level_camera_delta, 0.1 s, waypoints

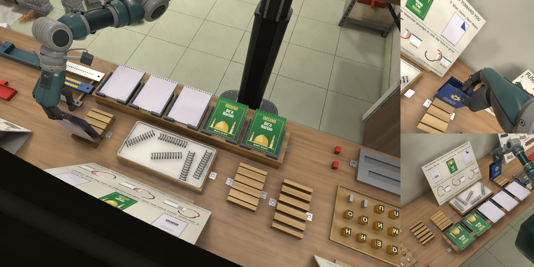R -386 646 440, 1 100 4, -38 4 -92, 10, tips 15 34 124, 24 59 126, 6 60 125, -10 40 66, -21 39 60. Base. Camera 817, 1 87 49, 100 -1 0

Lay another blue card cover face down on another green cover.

R503513506499500500499t500501500i500500499m500500500r500500500l500500500 B500500500
